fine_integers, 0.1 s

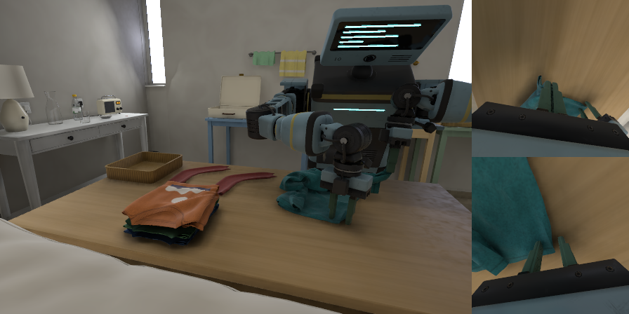R 578 -62 16, -1 -3 -100, 38 92 -3, 31. L 392 81 104, 15 -8 -99, 99 -3 15, 2. Base. Camera 1256 -133 354, -92 -29 -27, -30 95 0
57802,-6170,1627,6134,30807,-451,3139,39192,8076,10361,21433,20714,775,192,0,0,0

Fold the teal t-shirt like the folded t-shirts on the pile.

57708,-6200,1427,6109,30822,-455,3139,39213,8066,10396,21434,20719,770,239,2,-9,0
